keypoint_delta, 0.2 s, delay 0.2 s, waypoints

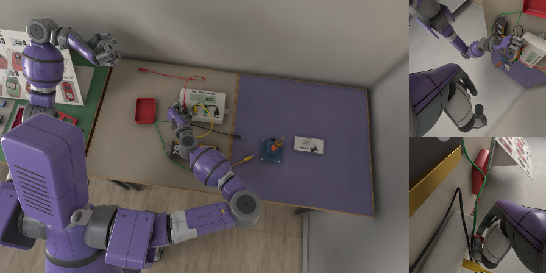R -75 1009 484, 38 39 84, -91 -1 42, 1, tips 17 34 107, 19 55 109, 7 45 63, -10 43 56. L -263 717 549, 94 0 35, -33 -29 90, 10, tips 18 -29 107, 18 -65 108, 7 -43 74, -10 -40 66. Base. Camera 1068, 1 94 33, 100 -1 0

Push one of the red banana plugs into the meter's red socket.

R501502501507502495494502502t500497501i499509499m499500508r500498508 L500500501499499503502502495t500501500i500500500m500500500r500500500 B500500501
